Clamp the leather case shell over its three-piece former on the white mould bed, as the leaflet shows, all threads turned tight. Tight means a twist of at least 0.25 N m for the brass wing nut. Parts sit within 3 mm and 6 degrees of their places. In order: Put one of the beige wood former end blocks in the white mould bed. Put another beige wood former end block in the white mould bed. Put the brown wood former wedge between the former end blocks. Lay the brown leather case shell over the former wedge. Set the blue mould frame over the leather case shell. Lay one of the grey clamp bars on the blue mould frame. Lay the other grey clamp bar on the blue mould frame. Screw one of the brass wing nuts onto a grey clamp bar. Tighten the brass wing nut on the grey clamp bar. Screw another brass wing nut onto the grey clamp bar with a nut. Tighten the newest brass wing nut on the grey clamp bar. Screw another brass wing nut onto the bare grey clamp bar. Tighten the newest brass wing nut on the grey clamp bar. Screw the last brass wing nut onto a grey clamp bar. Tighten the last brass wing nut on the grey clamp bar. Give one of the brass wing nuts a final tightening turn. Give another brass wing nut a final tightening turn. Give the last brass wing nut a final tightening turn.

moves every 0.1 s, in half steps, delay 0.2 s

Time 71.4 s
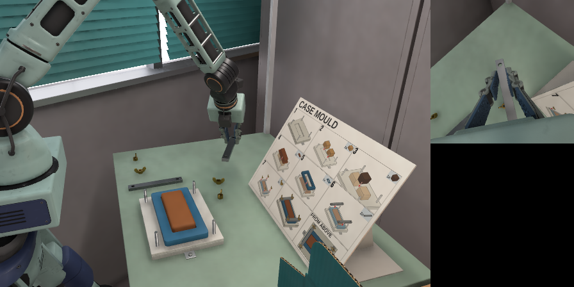C525 R510606494515583553596499473019e450476433

R505482441499522503500
R503484453499512503500
R502490468
hold
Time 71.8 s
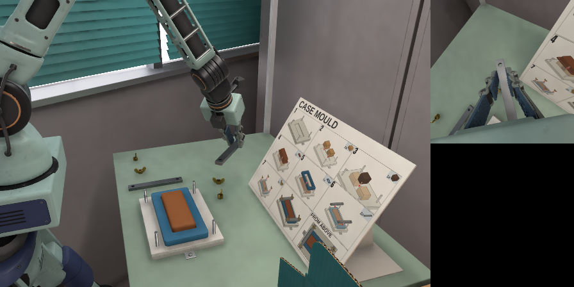C525 R512601480525583549589500455019e445471426

hold
hold
R500498500
B496500500
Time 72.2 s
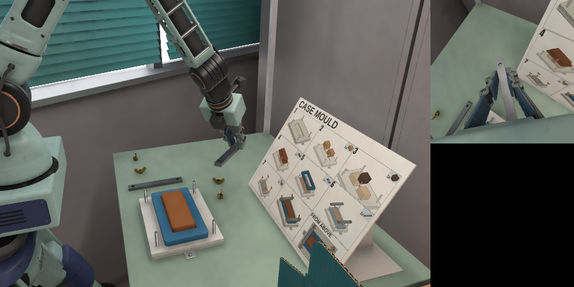C525 R512600477525584549589500454019e445471426

B484500500
B468501500
B454501500
B448500500
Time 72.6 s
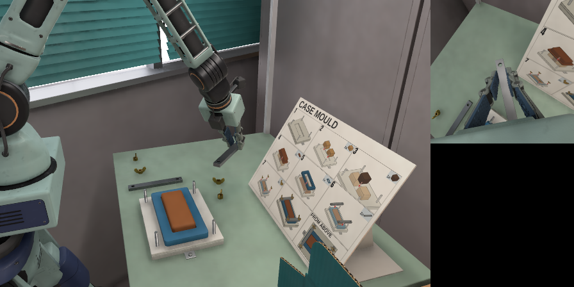C525 R508601476525584549589501454019e439471424

B450500500
B458500500
B471500500
hold
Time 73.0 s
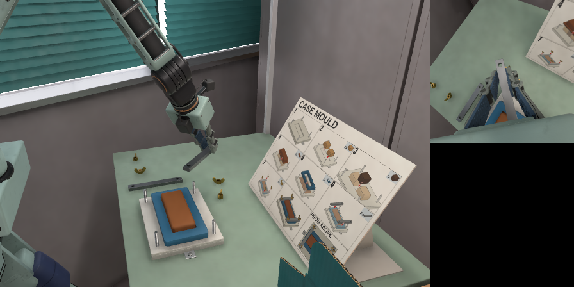C525 R489600470525583549589500454019e423470419

hold
hold
hold
hold
